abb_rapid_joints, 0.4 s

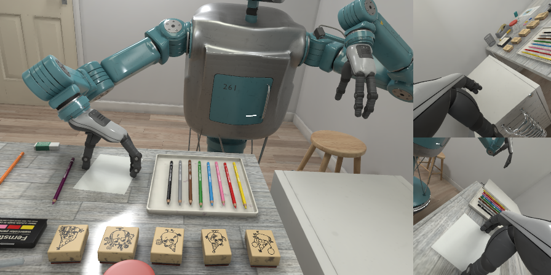R joints 73 47 -26 72 92 -98 -68, 600 -347 12, 1 3 -100, 15 99 3, 91, tips 15 -11 123, 21 92 125, 4 98 124. L joints 96 45 -43 132 67 -115 67, 510 200 166, 0 0 -100, -100 0 0, 96, tips 15 12 123, 21 -106 124, 4 -106 125. Torso joints 91. Camera 1203 -201 380, -90 9 -42, 5 99 9
T_ROB_R: MoveAbsJ [72.5,47.3,-26.4,72.5,92.0,-98.3,-67.8], vmax, fine, tool0;
T_ROB_R: g_MoveTo 91.5;
T_ROB_R: Set_thumb [14.7,-11.2,122.8];
T_ROB_R: Set_index [21.0,92.3,125.0];
T_ROB_R: Set_middle [4.3,98.3,124.5];
T_ROB_L: MoveAbsJ [96.4,45.1,-42.8,132.1,66.7,-115.4,66.9], vmax, fine, tool0;
T_ROB_L: g_MoveTo 96.0;
T_ROB_L: Set_thumb [15.2,12.0,123.1];
T_ROB_L: Set_index [21.2,-105.6,124.3];
T_ROB_L: Set_middle [4.1,-106.2,125.3];
Set_torso [91.0];

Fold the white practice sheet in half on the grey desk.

T_ROB_R: MoveAbsJ [72.3,47.2,-26.8,72.1,91.5,-98.3,-68.0], vmax, fine, tool0;
T_ROB_R: g_MoveTo 48.1;
T_ROB_R: Set_thumb [16.1,24.5,126.0];
T_ROB_R: Set_index [20.5,71.4,125.1];
T_ROB_R: Set_middle [4.4,86.5,125.3];
T_ROB_L: MoveAbsJ [96.5,45.0,-42.9,131.9,66.7,-115.5,66.9], vmax, fine, tool0;
